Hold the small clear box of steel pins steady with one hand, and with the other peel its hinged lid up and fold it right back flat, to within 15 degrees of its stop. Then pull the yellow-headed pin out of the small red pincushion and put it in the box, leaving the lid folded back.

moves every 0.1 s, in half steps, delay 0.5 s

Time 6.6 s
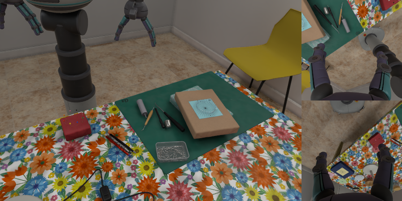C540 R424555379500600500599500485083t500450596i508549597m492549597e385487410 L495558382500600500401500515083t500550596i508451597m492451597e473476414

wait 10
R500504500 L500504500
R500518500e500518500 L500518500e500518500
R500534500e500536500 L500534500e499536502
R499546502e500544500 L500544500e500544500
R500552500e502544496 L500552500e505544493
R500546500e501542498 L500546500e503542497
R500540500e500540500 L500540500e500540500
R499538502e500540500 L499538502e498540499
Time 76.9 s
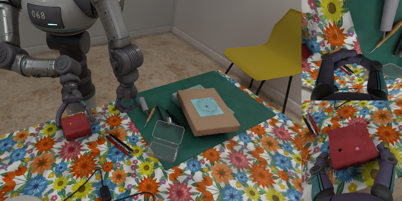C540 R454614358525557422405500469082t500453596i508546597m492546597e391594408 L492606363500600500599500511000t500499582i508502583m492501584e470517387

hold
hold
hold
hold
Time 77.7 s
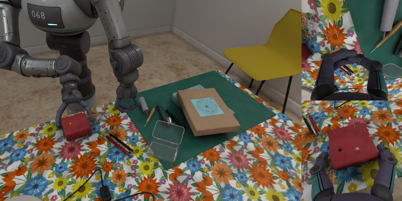C540 R454614358525557422405500469082t500453596i508546597m492546597e391594408 L492606363500600500599500511000t500499582i508502583m492501584e470517387

hold
hold
hold
Ri500498500
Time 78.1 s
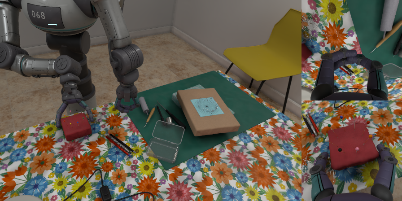C540 R454614358525557422405500469082t500453596i508546597m492546597e391594408 L492606363500600500599500511000t500499582i508502583m492501584e470517387

hold
hold
hold
hold
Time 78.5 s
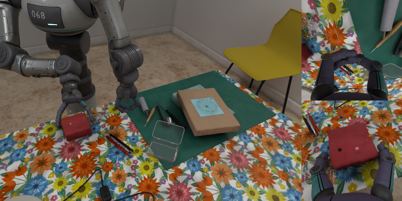C540 R454614358525557422405500469082t500453596i508547597m492546597e391594408 L492606363500600500599500511000t500499582i508502583m492501584e470517387

hold
hold
hold
hold
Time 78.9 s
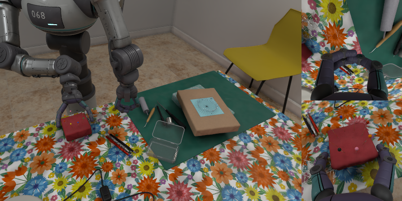C540 R454614358525557422405500469082t500453596i508546597m492546597e391594408 L492606363500600500599500511000t500499582i508502583m492501584e470517387

hold
hold
hold
hold
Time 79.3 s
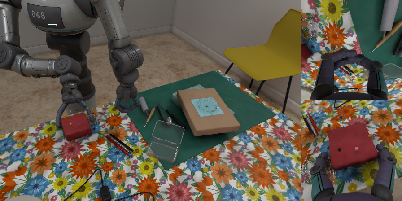C540 R454614358525557422405500469081t500453596i508546597m492546597e391594408 L492606363500600500599500511000t500499582i508502583m492501584e470517387

Ri500501500
hold
hold
hold
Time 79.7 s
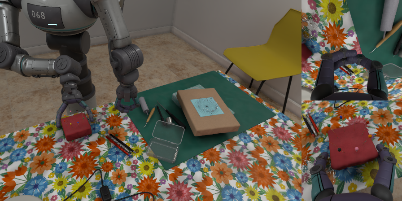C540 R454614358525557422405500469081t500453596i508546597m492546597e391594408 L492606363500600500599500511000t500499582i508502583m492501584e470517387

Rt500501500m500499500 L498504499500516500500
Rt500505500i500496500m500495500 L498508499500530500500t500504502i500496501m500497501e502506496
Rt500505500i500495500 L499508497500534500500t500509502i500491501m500493501e502506496
Rt500504500i500501500m500495500 L499508497500536500500t500513503i500488501m500489501e502506496
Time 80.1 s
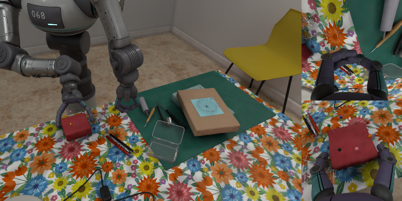C540 R454614358525557422405500469082t500453596i508547597m492546597e391594408 L492606363500600500599500511000t500499582i508502583m492501584e470517387

Rt500503500i500502500m500495500 L498510499500536500500t500513503i500488502m500489502e500508496
Rt500503500i500503500m500495500 L498510499500536500500m500491501e502506496
Rm500495500 L499508497500536500500t500504500e503506497
Rt500500501i500498501m500498501 L499508497500534500500i500498500m500498500e502506496
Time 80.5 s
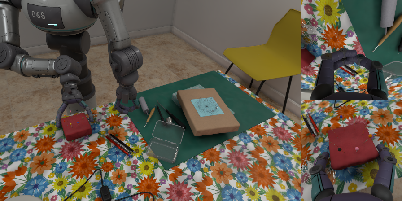C540 R454614358525557422405500469077t500456596i508545597m492543597e391594408 L491607363500600500600500497000t500499582i508502583m492500583e471518386

Rt500504501i500494501m500495501 L498508499500534500500e504506495
Rt500505501m500496501 L498508499500536500500e502506494
L499510497500536500500e500508496
Ri500497500m500495500 L499510497500534500500e503508497
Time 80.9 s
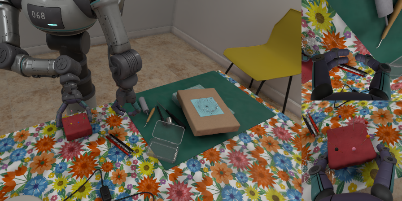C540 R454614358525557422405500469072t500459596i508546597m492539597e391594408 L491609362500600500595500470010t500511584i508490585m492490585e471519386

Rt500505500 L498508499499534502500e503506497
Rm500494500 L498508499499536502500e502506496
Rt500505500i500499500m500493500 L499508497500534500500
Ri500498500 L499508497500534500500
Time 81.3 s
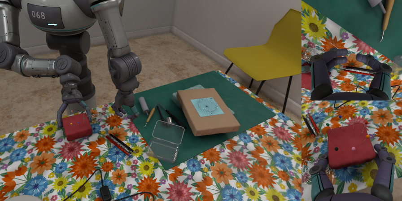C540 R454614358525557422405500469069t500460597i508542598m492538597e391594408 L491611362501600500584500446012t500512584i508489585m492489585e472521385

Rt500505501m500493501 L498508499500536500500e500506496
Rt500506501m500493501 L498508499500532500500
L498506499500520500500
L500502500
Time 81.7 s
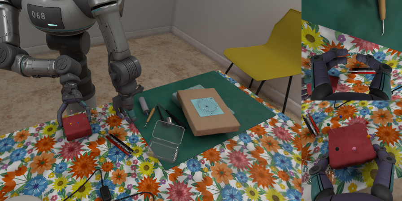C540 R454614358525557422405500469066t500461596i508539598m492538597e391594408 L490613361500600500567500426012t500512584i508489585m492489585e472522384

hold
Rt500505500i500499500m500492500
L500500500
R494500504500494500500 L500508500
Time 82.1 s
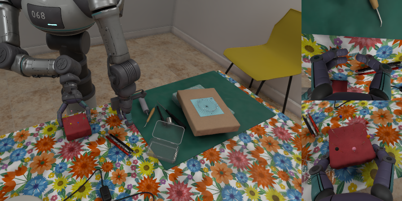C540 R454614358525557422405500469064t500462597i508538598m492537597e391594408 L490615361500600500547500412012t500512584i508489585m492489585e473524383

R489500511500488500500e477510503 L500516500
R490500513500484500500 L498516499
R495500513500482500500 L499512502
R498500510500484500500
R502500510500486500500t500506500i500498500m500492501 Lt500498500i500502500m500502500
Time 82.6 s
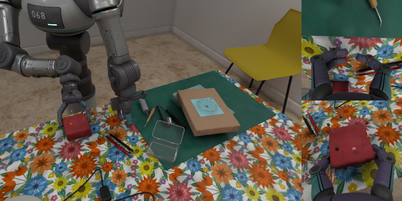C540 R454614358526557422405500469063t500463596i508537598m492536596e391594408 L490615361500600500546500411012t500512584i508489585m492489585e473524383

R507500509500490500500 L500500500t500494500i500505500m500505500
R511500509500494500500
R513500510 Li500505500m500505500
R513500510 Lt500497500i500505500m500505500
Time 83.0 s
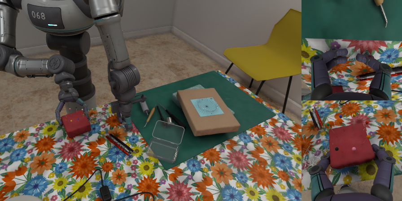C540 R452614361535557426410500457062t500463596i508537598m492536596e385595408 L490618361500600500546500411012t500512584i508489585m492489585e474526382

R513500510 Lt500497500i500505500m500505500
R513500510 Lt500497500i500504500m500505500
R513500510 Lt500499500i500501500m500501500
R512500507 Lt500498499i500502499m500502499
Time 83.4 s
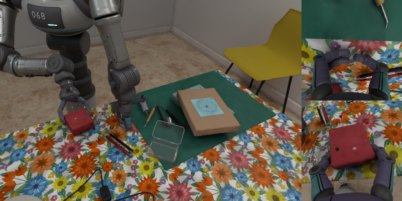C540 R455614363540557428412500452061t500464596i508536598m492536597e384595408 L490618361500600500546500411002t500507584i508493585m492493585e474527382

R508500506 Lt500498497i500502498m500502498
L500500500t500497498i500503498m500503498
L500496500
L500490500
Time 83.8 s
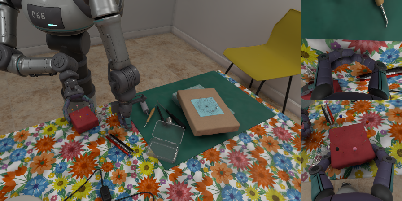C540 R457614365540557428412500452061t500464596i508536598m492536597e386595408 L490618361500600500546500411000t500505584i508497585m492497585e474527382

L500484500
L500482500
L500482500i500501500
L500482500
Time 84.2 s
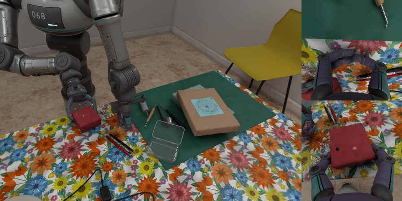C540 R459614366539557428412500452061t500464596i508536598m492536597e388595408 L490618361500600500546500411000t500505584i508497585m492497584e474527382

L499488502
hold
hold
hold
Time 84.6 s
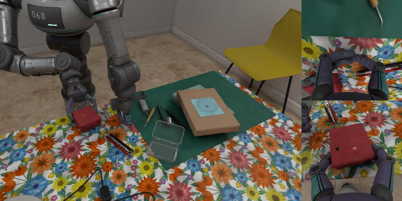C540 R459614366540557428412500452060t500464596i508536598m492536597e388595408 L490615361500600500546500411000t500503583i508499583m492498584e473524383

hold
hold
hold
hold
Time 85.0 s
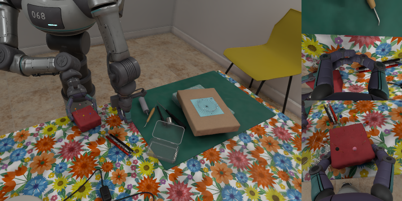C540 R459614366540557428412500452060t500464596i508536598m492536597e388595408 L490613361500600500546500411000t500503583i508500584m492498584e472523384

hold
hold
hold
hold
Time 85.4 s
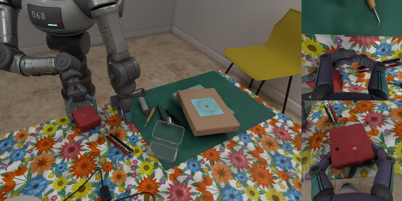C540 R459614366540557428412500452060t500464596i508536598m492536597e388595408 L490613361500600500546500411000t500503583i508500584m492498584e472523384

hold
hold
hold
hold
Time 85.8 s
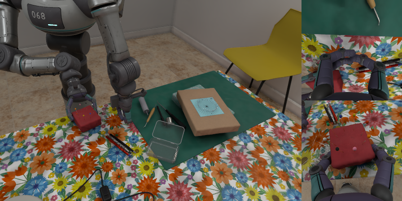C540 R459614366539557428412500452060t500464596i508536598m492536597e388595408 L490613361500600500546500411000t500503583i508500584m492498584e472523384

hold
hold
L506494496500486500500
L514490488500472500500
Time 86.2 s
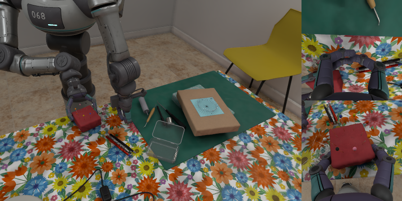C540 R459614366540557428412500452060t500464596i508536598m492536597e388595408 L490613361500600500546500411000t500503583i508500584m492498584e472523384

L521486481500466500500
L531484472500466500500
Rt500505500i500499500m500491500 L546484463500466500500
L557486452500466500500
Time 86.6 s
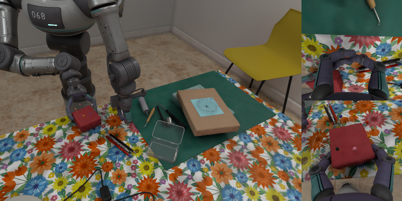C540 R459614366539557428412500452060t500464596i508536598m492536597e388595408 L491613361500600500549500413000t500503583i508500584m492498584e472523384

L562492446500466500500e533542484
L563498444501466498500e542552483
L561506448501466498500
L551512456498468499500
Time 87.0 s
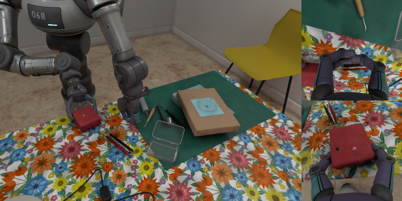C540 R459614366540557428412500452060t500464596i508536598m492536597e388595408 L496610356500600500567500426000t500503583i508500584m492498584e471524383

L529510473498480499500
hold
hold
hold
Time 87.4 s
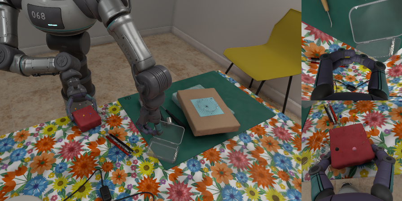C540 R459614366540557428412500452060t500464596i508535598m492535597e388595408 L509609344500600501584500446000t500503583i508500584m492498584e478533379

hold
hold
hold
hold
